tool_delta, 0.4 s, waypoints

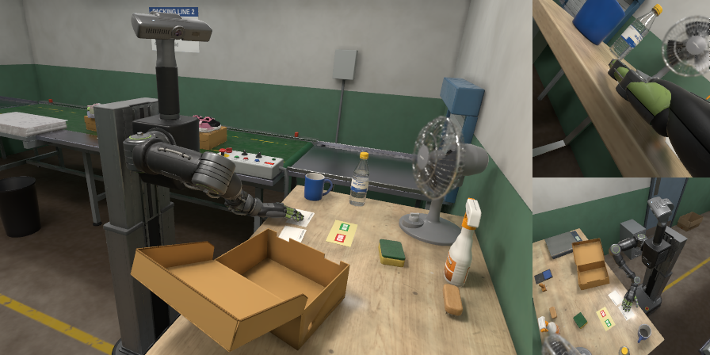R 87 605 1087, 42 90 9, 88 -43 19, 25, tips 75 80 65, 27 118 100, 5 125 105, -15 119 100, -34 105 85. Camera 1427, 2 36 93, 100 -4 0

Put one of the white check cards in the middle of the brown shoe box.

R532458481501500500495t501499500i500501499m501490505r500501500l500501499
